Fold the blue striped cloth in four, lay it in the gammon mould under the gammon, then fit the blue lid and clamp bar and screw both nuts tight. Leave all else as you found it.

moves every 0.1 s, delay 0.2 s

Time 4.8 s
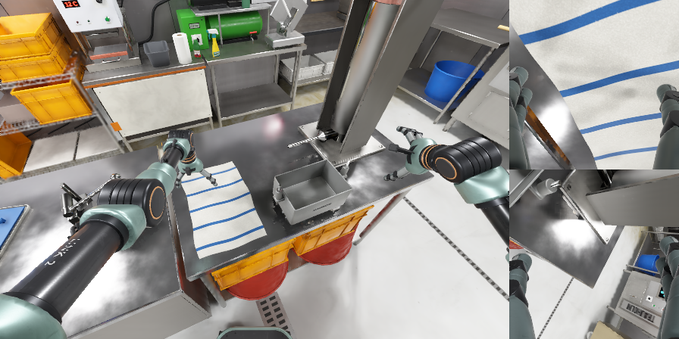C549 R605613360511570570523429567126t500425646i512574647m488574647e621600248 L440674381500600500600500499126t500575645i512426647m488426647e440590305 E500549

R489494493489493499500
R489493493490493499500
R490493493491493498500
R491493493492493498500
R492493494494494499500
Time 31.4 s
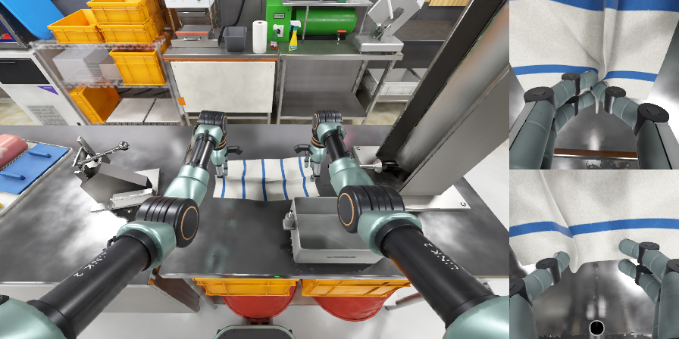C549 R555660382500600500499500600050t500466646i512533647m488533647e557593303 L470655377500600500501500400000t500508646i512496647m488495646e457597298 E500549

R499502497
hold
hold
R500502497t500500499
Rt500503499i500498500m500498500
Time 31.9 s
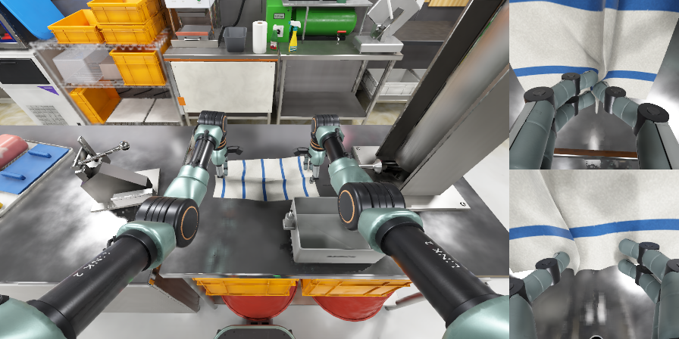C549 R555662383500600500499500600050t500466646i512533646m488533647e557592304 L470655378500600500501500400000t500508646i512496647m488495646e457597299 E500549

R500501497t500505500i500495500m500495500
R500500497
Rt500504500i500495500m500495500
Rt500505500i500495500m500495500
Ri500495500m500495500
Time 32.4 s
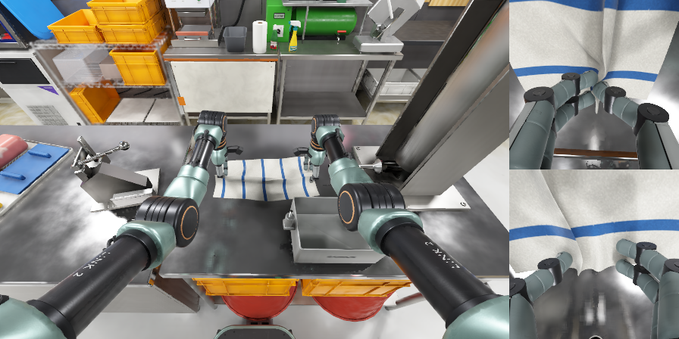C549 R555662383500600500499500600043t500469645i512529646m488529646e557593303 L470655378500600500501500400000t500508646i512496647m488495646e457597299 E500549

Rt500504500i500496500m500495500
Rt500504500i500496500m500496500
Rt500504500i500496500m500496500
Rt500504500i500496500m500496500
Rt500504500i500496500m500496500
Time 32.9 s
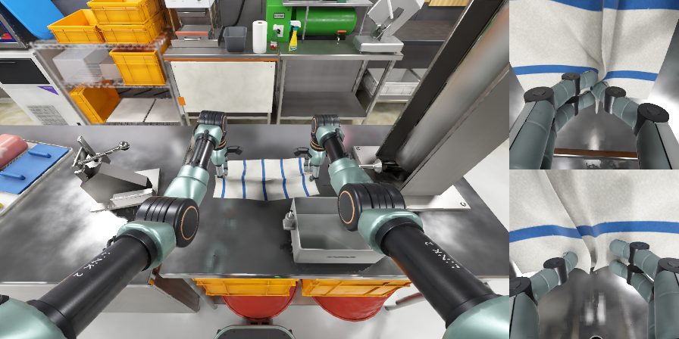C549 R555662383500600500499500600029t500476645i512522646m488522646e557593303 L470655378500600500501500400000t500508646i512496647m488495646e457597298 E500549

Rt500504500i500496500m500496500
Rt500504500i500496500m500496500
Rt500504500i500496500m500496500
Rt500504500i500496500m500496500
Rt500504500i500496500m500496500
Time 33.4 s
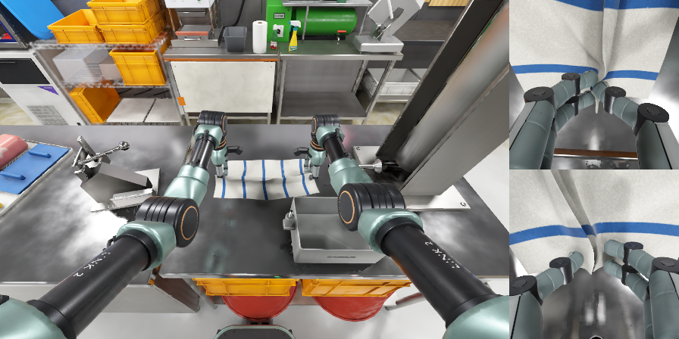C549 R555662383500600500499500600019t500481645i512518646m488517646e557593303 L470655378500600500501500400000t500508646i512496647m488495646e457597298 E500549

Rt500504500i500496500m500496500
Rt500504500i500496500m500496500
R500499497t500504500i500495500m500496500
R500494497t500504500i500495500m500496500
R500487497t500504500i500495500m500496500
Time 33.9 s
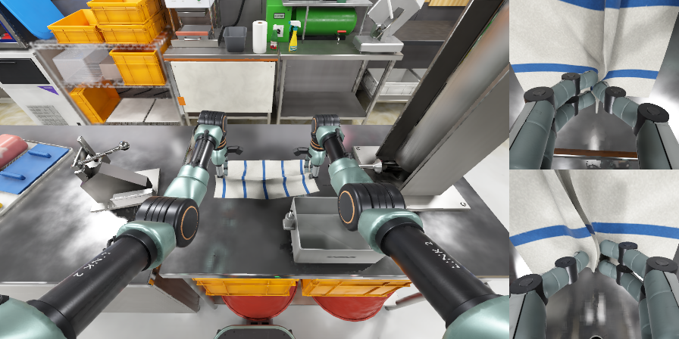C549 R555662383500600500499500600009t500487645i512513647m488511646e557593303 L470655378500600500501500400000t500508646i512496647m488495646e457597298 E500549

R499482498t500504500i500494500m500496500
R499481498t500505500i500494499m500495500
R500487498t500506500i500493499m500495500
R500494498t500501499i500492499m500493499
Rm500492499
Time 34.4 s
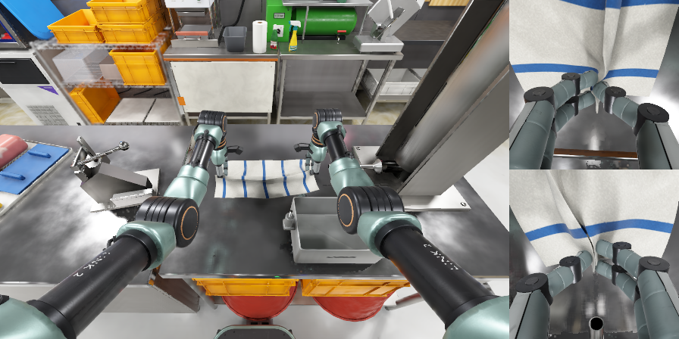C549 R555656382500600500499500600001t500490646i512509648m488508647e556594302 L470655377500600500501500400000t500508646i512496647m488495646e457597298 E500549

Rt500508497i500493497m500494497
Rt500514495i500492495m500493496
R499497498t500518493i500490494m500490494 L499498499
R497488499503500500500 L499489504502500500500
R495476501506500500500 L499477511505500500500
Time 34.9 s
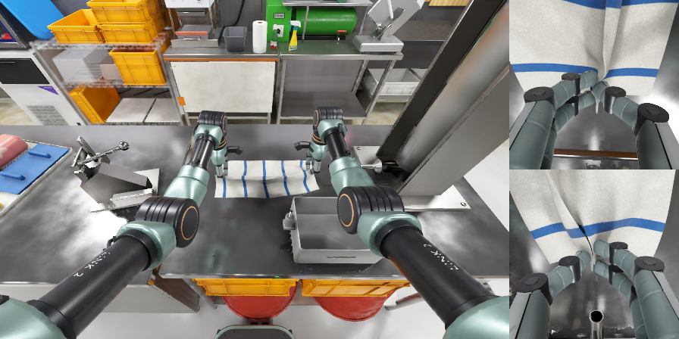C549 R555654382500600500499500600000t500489647i512507648m488507648e556594302 L470655377500600500501500400000t500508646i512496647m488495646e457597298 E500549

R496472508510500500500 L499471518510500500500
R497473518514500500500 L500473523514500500500
R499476524515500501500 L500476526515500500500
R499476527515500501500m500488495 L500476528515500500500
R500477527514500500500 L499476528515500500500
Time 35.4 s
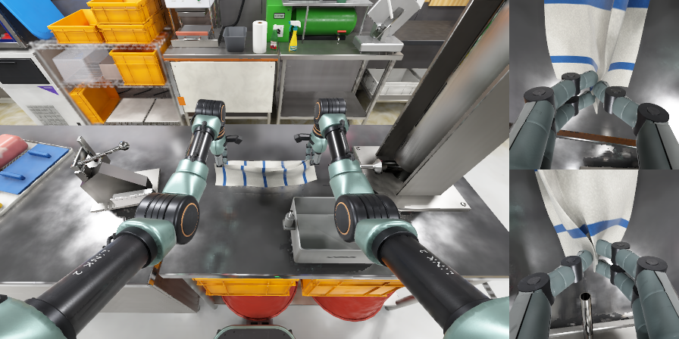C549 R553643388500599517499483599000t500490647i512508648m488507648e555598300 L470643387500599516501516401000t500508646i512496647m488495646e457595300 E500549

R499477527514500500500 L499477528515500501500
R499476527514500500500 L499476528515500501500
R499477526514500500500 L499477526514500500500
R500484518510500500500 L499483518510500500500
R500493506
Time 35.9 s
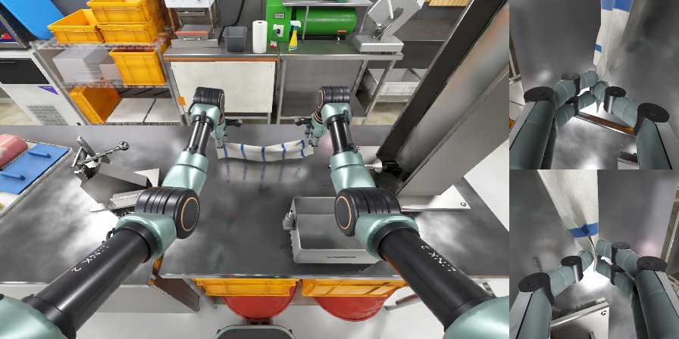C549 R553632403500592539499461592000t500490647i512508648m488507648e555595302 L469632402499592539501539408000t500508646i512496647m488495646e457593301 E500549

L500498500
R500499498501500500500
hold
hold
hold
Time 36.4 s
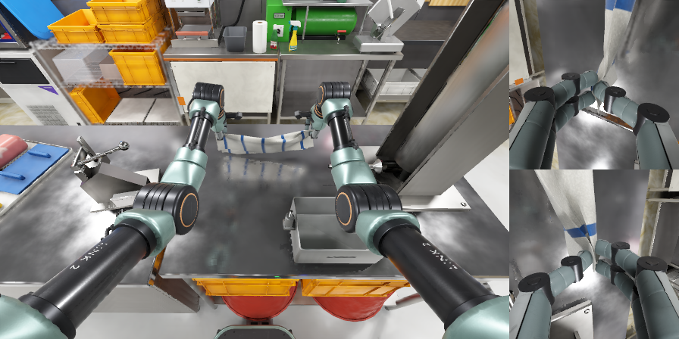C549 R553628408500588547499453588000t500490647i512508648m488507648e555594302 L469628407499588547501547412000t500508646i512496647m488495646e457591302 E500549

hold
L499499498
L498499498
hold
hold
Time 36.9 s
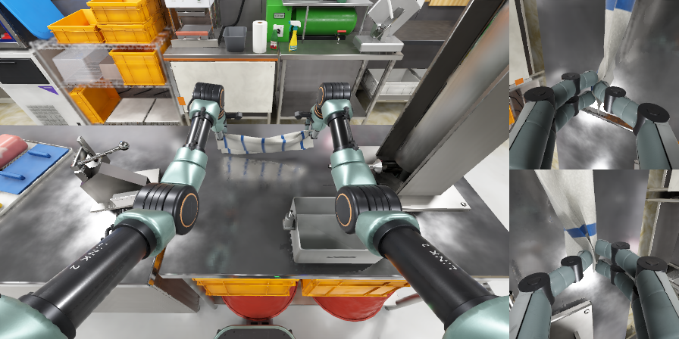C549 R553628408500588547499453588000t500490647i512508648m488507648e555594302 L469628407499588547501547412000t500508646i512496647m488495646e457591302 E500549

hold
hold
hold
hold
hold
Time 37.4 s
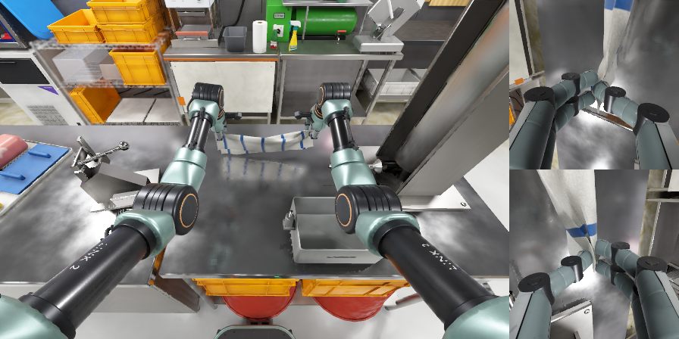C549 R553628408500588547499453588000t500490647i512508648m488507648e555594302 L469628407499588547501547412000t500508646i512496647m488495646e457591302 E500549

hold
hold
hold
hold
hold
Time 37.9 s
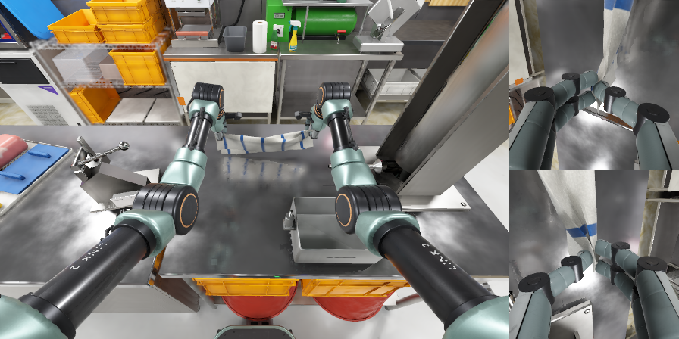C549 R553628408500588547499453588000t500490647i512508648m488507648e555594302 L469628407499588547501547412000t500508646i512496647m488495646e457591302 E500549

hold
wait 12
R500511496497500500500 L500511496498500500500
R500523493494500500500 L500523493494500500500
R500527487491500500500 L499527487491500500500
R500523482490500500500 L499522482490500499500
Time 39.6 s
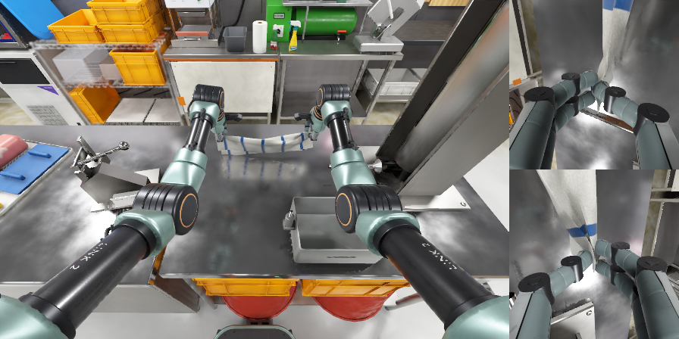C549 R553632407500590544499456590000t500490647i512508648m488507648e555593302 L469632407499590545501545410000t500508646i512496647m488495646e457591302 E500549

R500518477489500500500 L500519477489500499500
R500516474489500500500 L500517474489500500500
R500515474490500500500 L500516473490500500500
R500517473490500500500 L500517473490500500500
R500517474490500499500 L500516474490500500500
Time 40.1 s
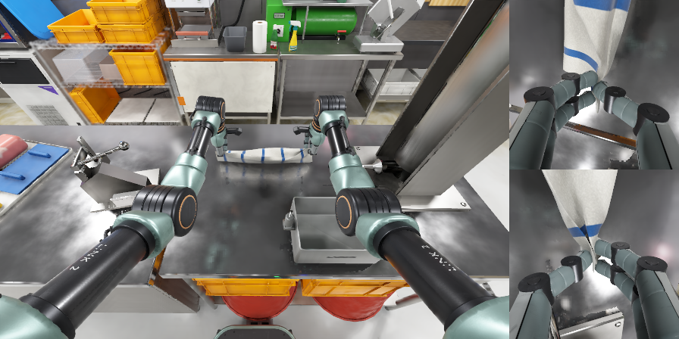C549 R553643397500596527499473596000t500490647i512507648m488507648e556595301 L469644396500596527501527404000t500507646i512496647m488495646e456592302 E500549

R500516474490500499500 L501517474490500500500
R500516475491500500500 L501516475491500500500
R501517475492500500500 L500516474492500500500
R501517474491500500500 L500517474491500499500
R500515476491500500500t500515493m500489495 L500516476492500499500
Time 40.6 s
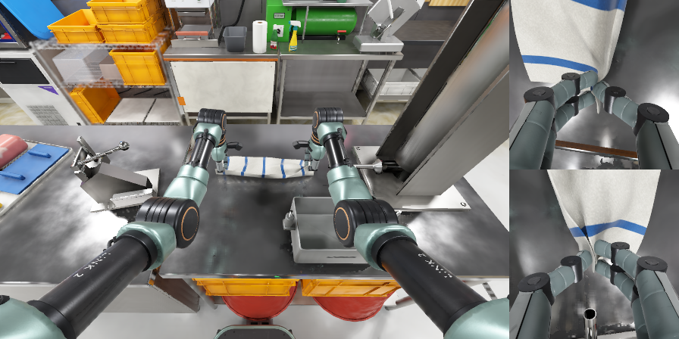C549 R553653383500600510499490600000t500490647i512507648m488507648e555600298 L469653382500600510501510400000t500507646i512496647m488495646e457598298 E500549

R500510485t500508496i500495497m500495497 L500510484495500500500t500495496i500503497m500502498
R500504494t500497498i500506499m500506499 L500504493t500506499i500492499m500492500
R500500498t500489499i500513499m500513499 Lt500514500i500485500m500485500
R500500498t500487499i500514499m500514499 L499500499t500515501i500484501m500485501
R499500498t500490500i500510500m500510500 L499500499t500510501m500490501
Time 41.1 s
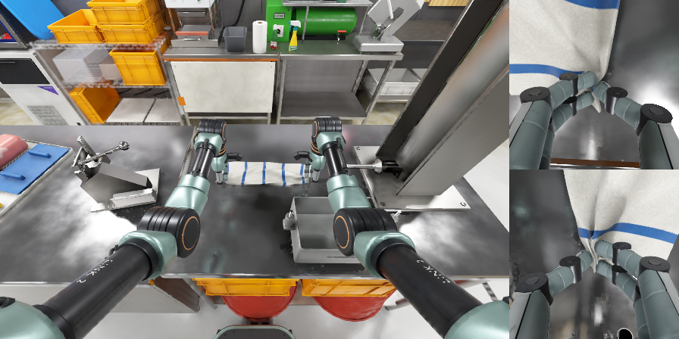C549 R554659375500600500499500600008t500487645i512512646m488512647e555604295 L469660374500600500501500400007t500513645i512490646m488488646e457602295 E500549

R499500499t500496500i500504500 Li500495500
Rm500501500 L500500499t500501500m500499500
R500500499
hold
hold
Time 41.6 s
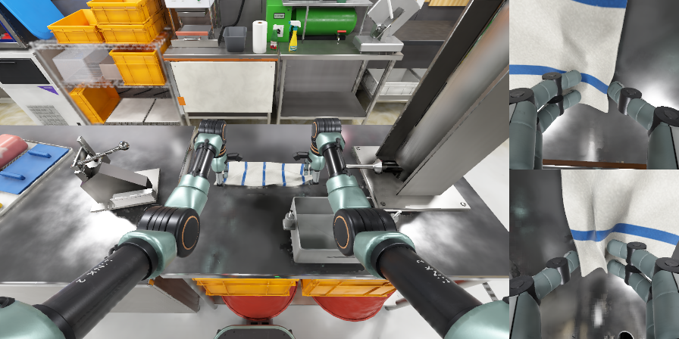C549 R554660375500600500499500600027t500477645i512521646m488521647e555604295 L469660375500600500501500400026t500522645i512479647m488479647e457602295 E500549

hold
hold
R500486495t500499500i500502500m500502500 L500487495t500502500i500498500m500498500
R502473491500501500500t500496500i500505500m500505500 L500475492
R510466488501507500500t500487500i500513500m500513500 L500468492
R520465487502514501500t500485500i500515500m500515500 L500462496502500500500
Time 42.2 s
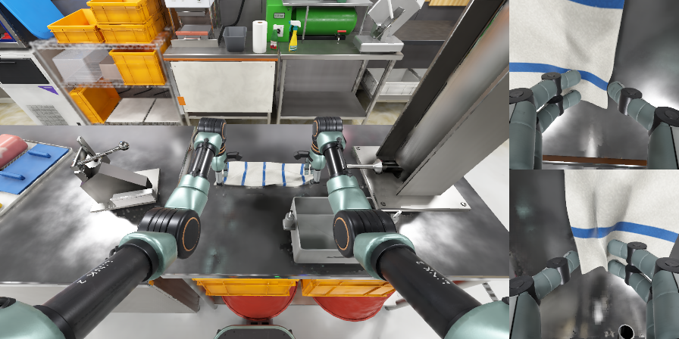C549 R554655374500600500499500600030t500476645i512523646m488523647e555605294 L469655373500600501501501400029t500524645i512478647m488478647e458603293 E500549

R532465487505523502500 L500455503504500500500
R542466487508529502500t500494500 L500450509506500500500
R548469484512533503500 L500447513507500500500
R549473481514534503500 L500447512507500500500
R548482477509534503500 L500447511506500500500
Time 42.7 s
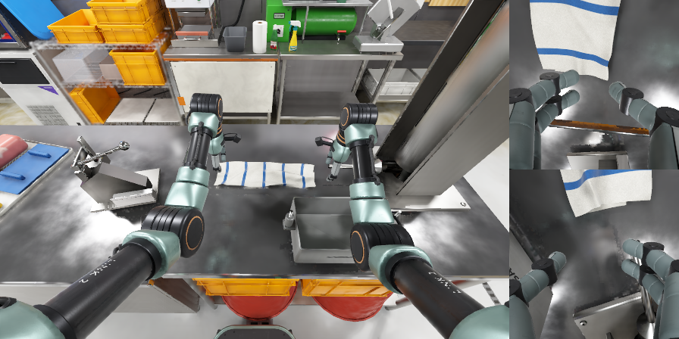C549 R569639368499599511536490593058t500462646i512537646m488537646e565610289 L469634376501600508501508400030t500524645i512477647m488477647e459601295 E500549

R549491473503534505500 L499450511506500500500
R547504470497533510500 L499469507504500500500
R546513467492532514500
R544519465490530510500
R539521466490528503500
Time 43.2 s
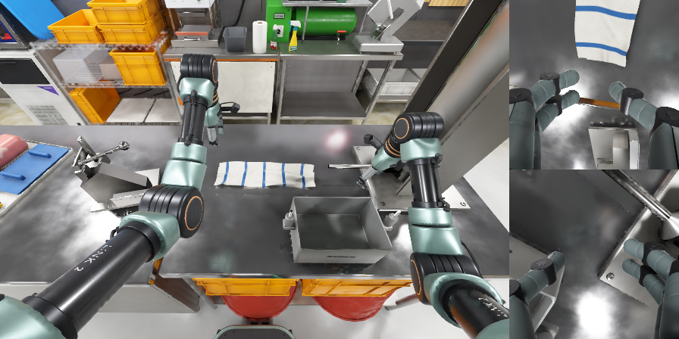C549 R595634355499598519584491553059t500461646i512537646m488537646e591613275 L469613381501599517501517401030t500524645i512477647m488477647e460592301 E500549

R538524465489528499500
R534522468490525498500
R521513479493516498500 L498499499
R507504492
R500499498
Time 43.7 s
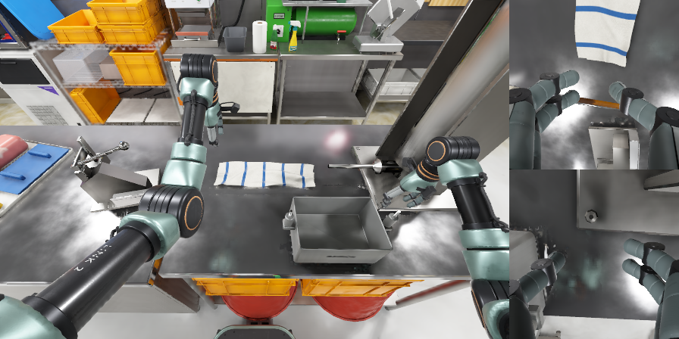C549 R615646337500600501600500506059t500461646i512537646m488537646e611608260 L469613382500599517501517401030t500524645i512477647m488477647e459592301 E500549

hold
R499498499500500500500
hold
R499497499 L500497498
R499491499e498492502 L500491499e500491500
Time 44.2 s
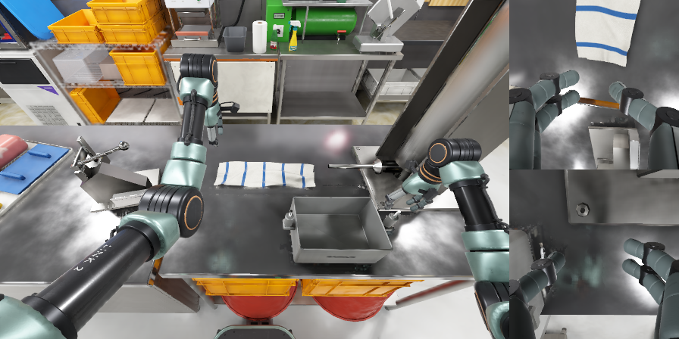C549 R616647337500600500600500505059t500461646i512537646m488538646e611608259 L469613382500599517501517401030t500524645i512477647m488477647e459592301 E500549

R499482499e498483501 L499483499e500482500
R499475498e499478501 L498476499e500476501
R499472498e500477502 L498473498e500475502
R499473499e499478503 L499473498e500475502
R499477499e498479503 L499477499e500477501
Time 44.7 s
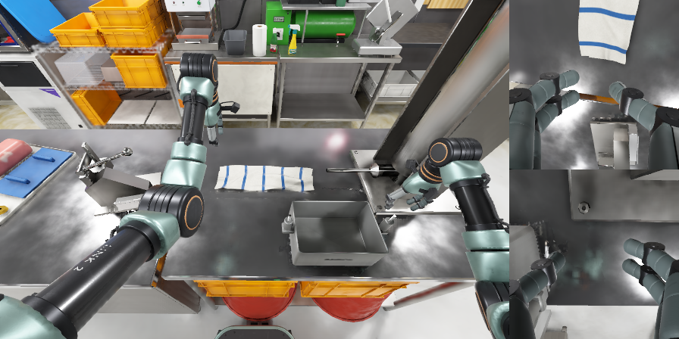C549 R616646337500600500600500505059t500461646i512537646m488538646e611609259 L469612382500599517501517401030t500524645i512477647m488477647e459593301 E500549

R499478499e498480502 L499478499e500478501
R499478499e498480502 L499478499e500478501
R499480499e498481502 L499480498e500480500
R499485499e497483501 L499485498e500482499
R499491499e497489501 Le500488499
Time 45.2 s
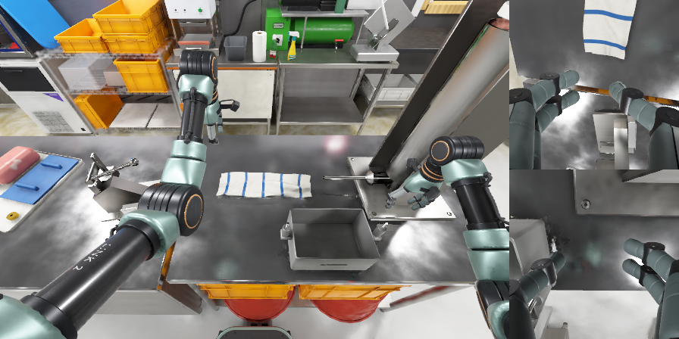C549 R616645337500600500600500505059t500461646i512537646m488537646e611607260 L469611381500599517501517401030t500524645i512477647m488477647e459591302 E500549

hold
hold
R499498499
hold
B500500501
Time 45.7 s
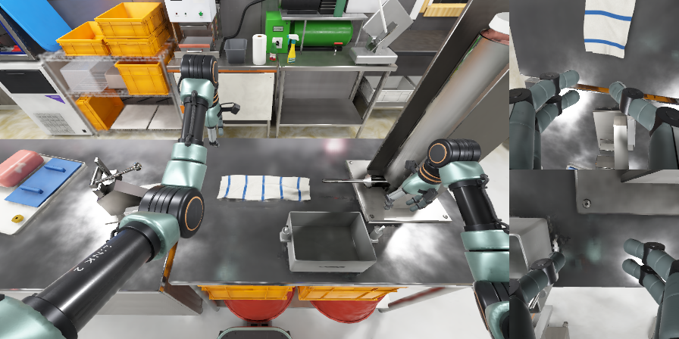C549 R616647337500600500600500505059t500461646i512537646m488538646e610608259 L469613381500599517501517401030t500524645i512477647m488477647e459592301 E500549

B498503508
B495508523
B491514540
B487519554
B484522563
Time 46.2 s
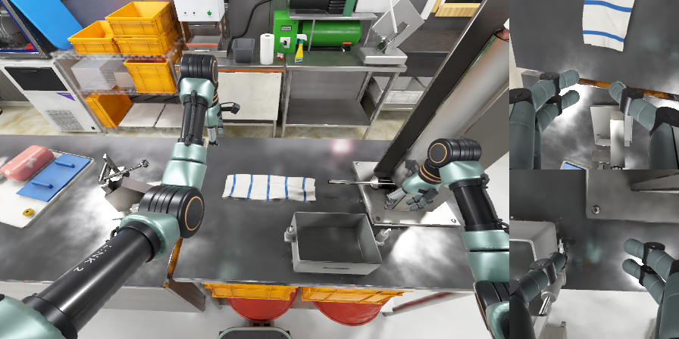C549 R615647337500600500600500505059t500461646i512537646m488538646e610608258 L468613381500599517501517401030t500524645i512477647m488477647e459592302 E500549

B484523565
B485522565
B487519556
B489515544
B493510528
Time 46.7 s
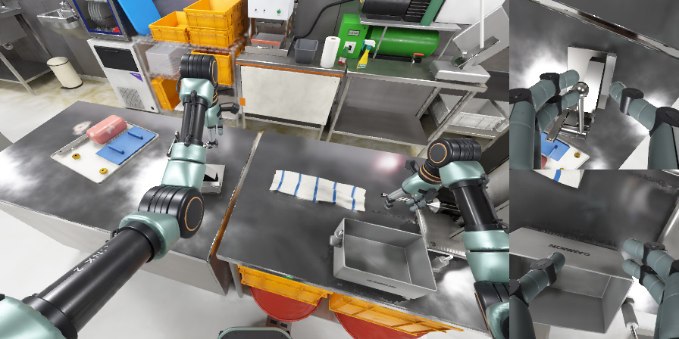C549 R617646337501600500600499505059t500461646i512537646m488538646e612608260 L470613381501599517501517401030t500524645i512477647m488477647e461592301 E500549

B497504514
B501503513
L502499500500500501500 B503507526
B504513543
B504518556
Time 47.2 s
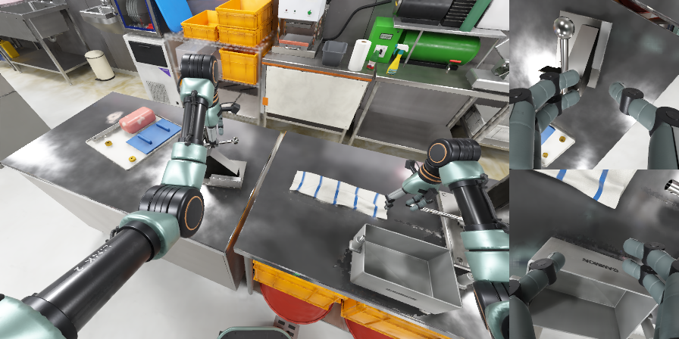C549 R615647337500600500600500505059t500461646i512537646m488538646e609608260 L469613382500599517501517402030t500524645i512477647m488477647e458592302 E500549

B505521565
B505522567
B504520564
B503517555
B503512541
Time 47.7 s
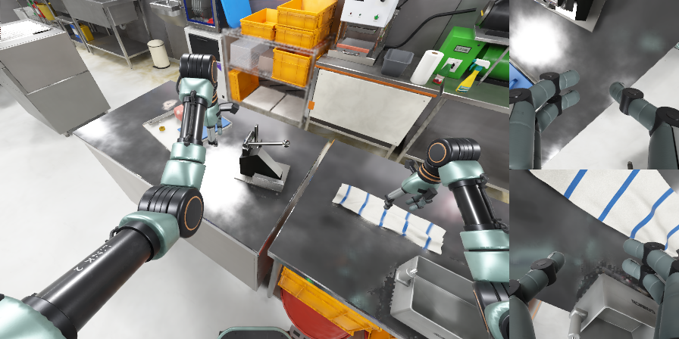C549 R616646336501600500600499505059t500461646i512537646m488537646e612608259 L469613381500599517501517401030t500524645i512477647m488477647e461592300 E500549

B502507524
hold
hold
hold
hold
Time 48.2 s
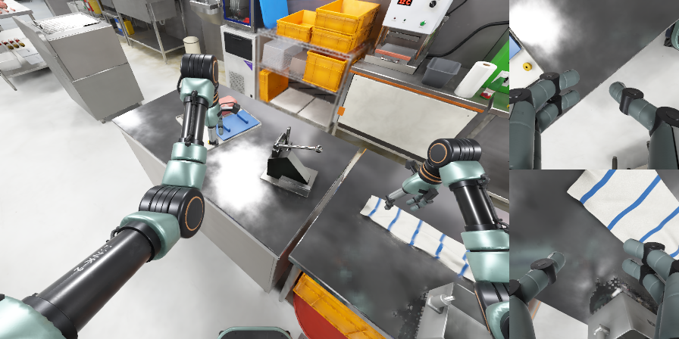C549 R616646336500600500600500505059t500461646i512537646m488537646e611608259 L469613381500599517501517401030t500524645i512477647m488477647e460592301 E500549

hold
hold
hold
hold
hold
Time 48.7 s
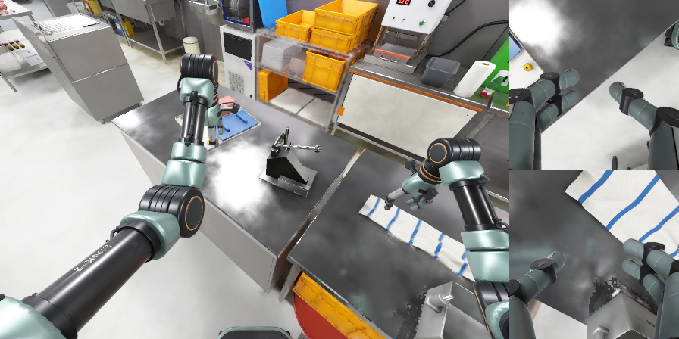C549 R616647337500600500600500505059t500461646i512537646m488537646e611608259 L469613382500599517501517401030t500524645i512477647m488477647e460592301 E500549

R516511496500511500500
R532523493500522500500
R541528492500527500500
R541527492501527500500
R540527492501527500500
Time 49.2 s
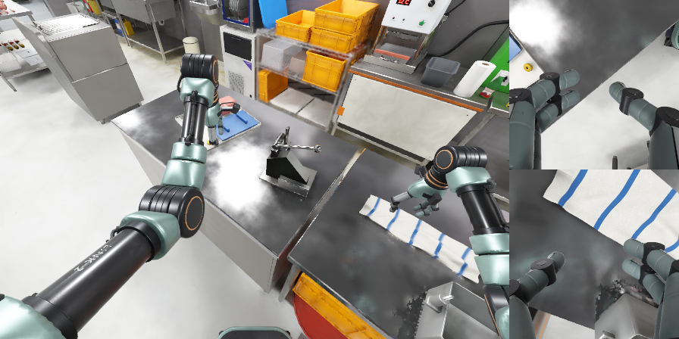C549 R627655335500600499598500480059t500461646i512537646m488538646e614606257 L469613382500599517501517401030t500524645i512477647m488477647e460592301 E500549

R539527492501527499500
R540527492500527499500
R537525493500524499500
R523515495500515499500
R507504498501505499500
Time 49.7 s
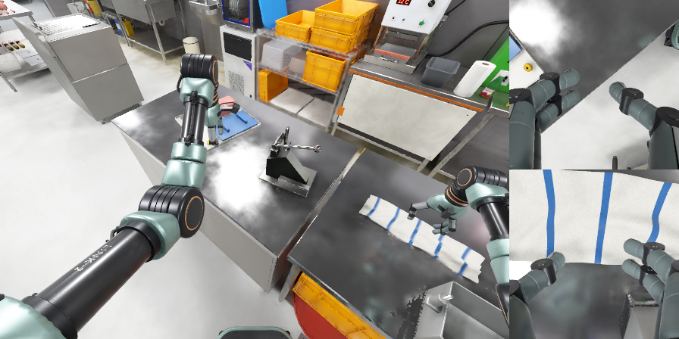C549 R647668332499600499579500439059t500461646i512537646m488538646e616603258 L469613382500599517501517401030t500524645i512477647m488477647e459592301 E500549

R499498499501501499500
hold
hold
hold
hold
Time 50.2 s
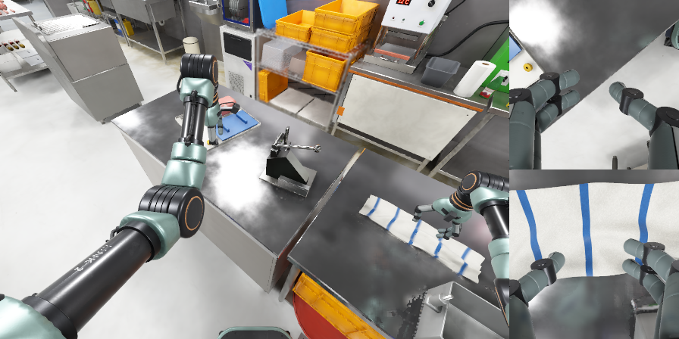C549 R651671331500600500573500432059t500461646i512537646m488537646e616603260 L469613382500599517501517401030t500524645i512477647m488477647e459592301 E500549

R499499500 L499499499
R498498500
hold
hold
hold
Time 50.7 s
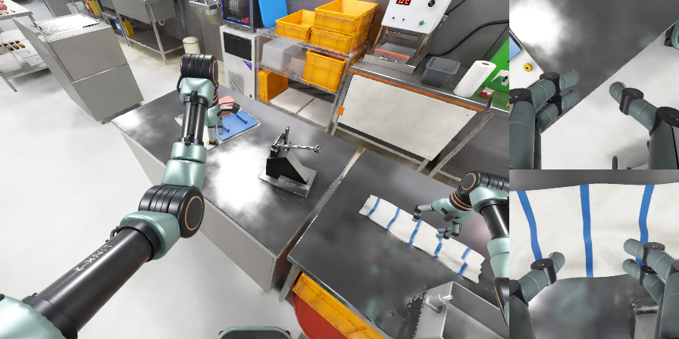C549 R650671331500600500574500432059t500461646i512537646m488537646e615603260 L469613382500599517501517401030t500524645i512477647m488477647e459592301 E500549

R499515499
R499530499
R498527499
R499516499
R499510499
R498509498
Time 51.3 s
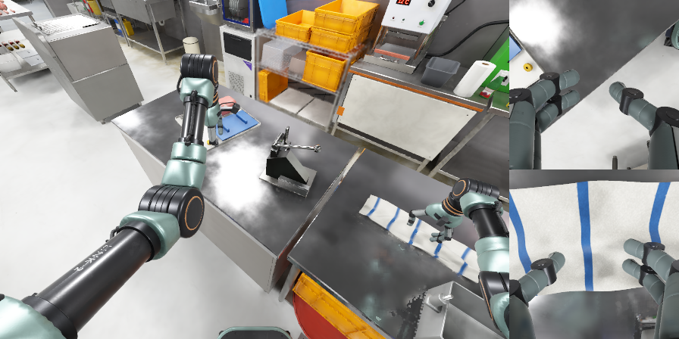C549 R650681331500600500573500432059t500461646i512537646m488537646e612604263 L469613382500599517501517401030t500524645i512477647m488477647e459592301 E500549

R498505498
hold
hold
Rt500504500i500496501m500496501
Rt500505500
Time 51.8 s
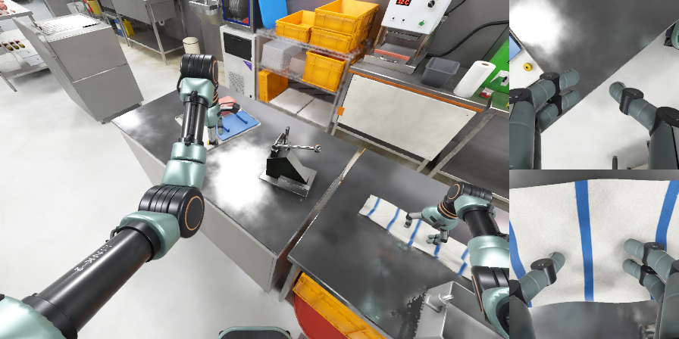C549 R651684332500600500574500432060t500461646i512537646m488538646e611605266 L469613382500599517501517401030t500524645i512477647m488477647e460592301 E500549

Rt500505500i500495500m500495500
R499501499t500505500i500495500m500495500
Rt500505500i500495500m500495500
Rt500505500i500495500m500495500
R499501498t500505500i500495500m500495500
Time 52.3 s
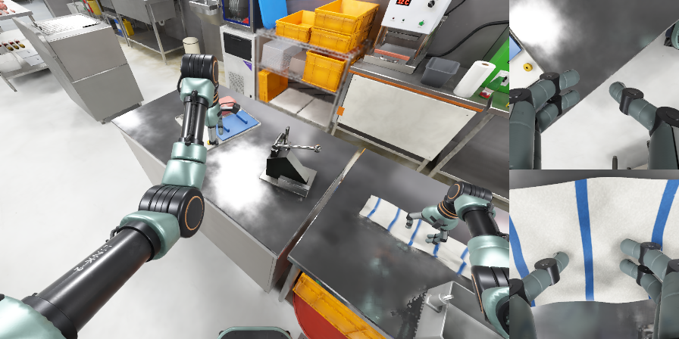C549 R651684332500600500574500432050t500466646i512533647m488533646e611605266 L469613382500599517501517401030t500524645i512477647m488477647e460592302 E500549

Rt500505500i500495500m500495500
Rt500505500i500495500m500495500
Rt500505500i500495500m500495500
Rt500505500i500495500m500495500
Rt500505500i500495500m500496500
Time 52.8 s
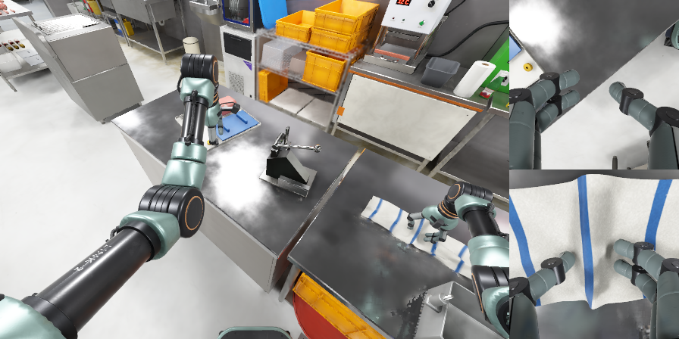C549 R651684332500600500574500432038t500472646i512527646m488528646e611605266 L469613382500599517501517401030t500524645i512477647m488477647e460592301 E500549

Rt500505500i500496500m500496500
Rt500505500i500496500m500496500
Rt500505500i500496500m500496500
Rt500505500i500496500m500496500
Rt500505500i500496500m500496500
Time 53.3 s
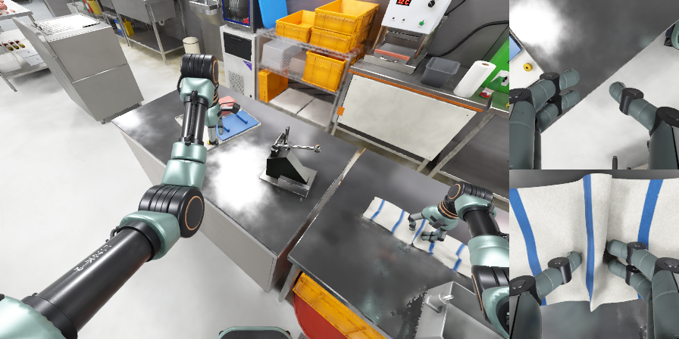C549 R651684332500600500574500432023t500480645i512520646m488521646e611605266 L469613382500599517501517401030t500524645i512477647m488477647e460592301 E500549

Rt500505500i500496500m500496500
Rt500504500i500496500m500496500
Rt500504500i500496500m500496500
Rt500504500i500496500m500496500
Rt500505500i500496500m500496500
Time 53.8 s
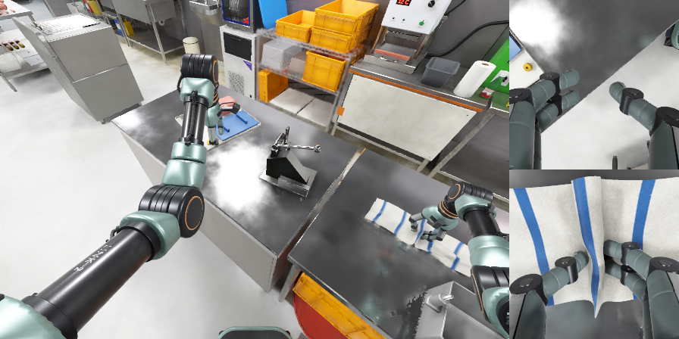C549 R651684332500600500574500432012t500486645i512516646m488516646e611605266 L469613382500599517501517401030t500524645i512477647m488477647e460592301 E500549

Rt500505500i500495500m500496500
Rt500500499m500496500
Ri500499499m500496500
Rt500498500i500502500m500496500
Rm500496500
